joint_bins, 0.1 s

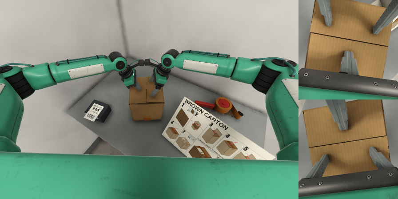R joints 78 25 -95 88 92 -60 -35, 603 -1 229, -3 39 -92, 100 9 0, 100. L joints 73 36 -90 96 86 -60 -28, 597 76 227, 4 -40 -91, -100 -8 -1, 0. Torso joints 773. Base. Head 2 55. Camera 128 2 793, 56 2 -83, 3 -100 0

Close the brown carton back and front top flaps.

128 128 128 128 128 128 128 232 128 128 128 128 128 128 128 1 128 128 128 128 128 128
